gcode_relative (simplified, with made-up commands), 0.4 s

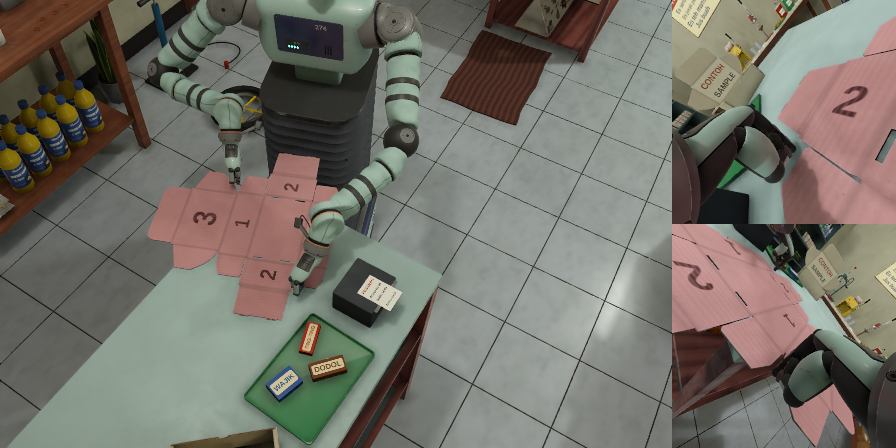R 393 -142 806, 14 3 -99, 96 25 14, 0, tips 18 37 67, 15 39 104, 5 37 63. L 698 123 811, 14 -4 -99, -96 26 -15, 0, tips 18 -37 67, 15 -39 104, 5 -36 62. Base. Camera 1463 382 2180, -58 -13 -80, -23 97 2

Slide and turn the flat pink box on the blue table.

T1 G91 G1 X16.4 Y5.2 Z4.3
T2 G91 G1 X-8.0 Y-8.4 Z2.5
T2 M100 (index) 0.0 1.5 -0.5
